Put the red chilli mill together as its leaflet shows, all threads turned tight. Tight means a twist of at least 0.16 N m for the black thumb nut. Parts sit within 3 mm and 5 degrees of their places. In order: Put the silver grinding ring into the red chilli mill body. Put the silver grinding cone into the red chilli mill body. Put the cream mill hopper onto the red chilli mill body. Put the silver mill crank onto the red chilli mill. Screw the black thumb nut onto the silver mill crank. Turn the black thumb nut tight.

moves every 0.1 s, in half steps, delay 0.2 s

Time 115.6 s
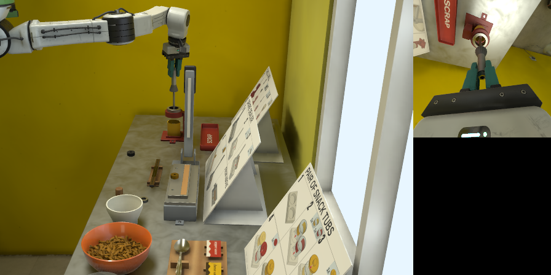C522 R469631740490598518412500452018e432571656

R500498504
R497498505
R496496503
R495496502
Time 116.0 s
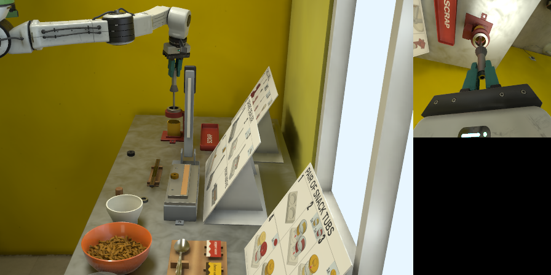C522 R470631741489598517412499452018e431571657

R496498498
R497498496
hold
R501500498
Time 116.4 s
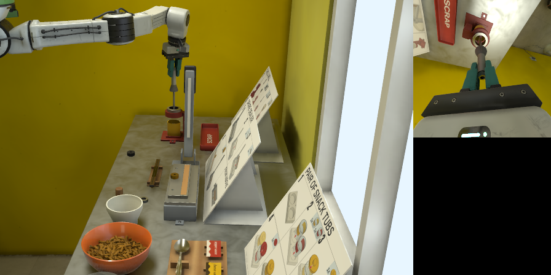C522 R469631741490598517412500452018e432571656

R501502498
R500502500
R500502500
R500502500
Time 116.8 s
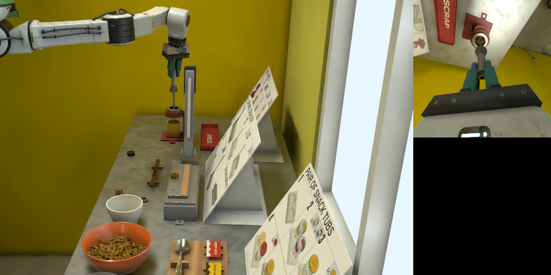C522 R469632741490598518412499452018e432571656

hold
hold
R498512499
R498528499
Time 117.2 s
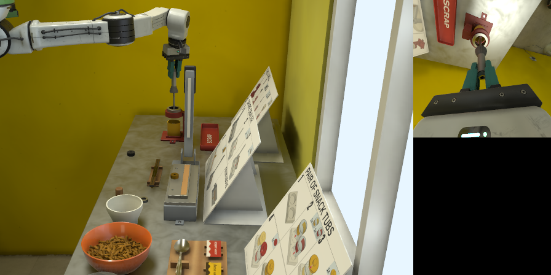C522 R469632741490598517412499452018e432572656

R501540498
R501546498e500524500
R500550500e498520499
R500548500
